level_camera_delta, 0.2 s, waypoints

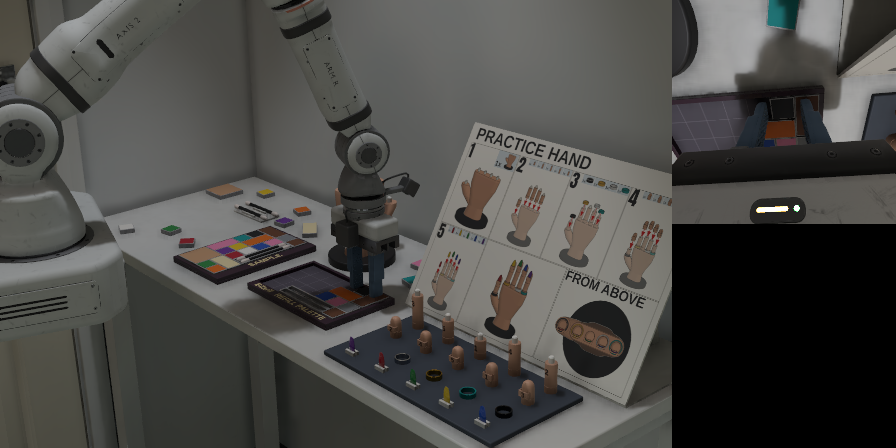R 20 711 1602, 0 100 1, 62 1 -78, 37. Base. Camera 737, -1 35 93, 100 4 0

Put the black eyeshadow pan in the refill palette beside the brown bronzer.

R500498501500499500501 B500500500
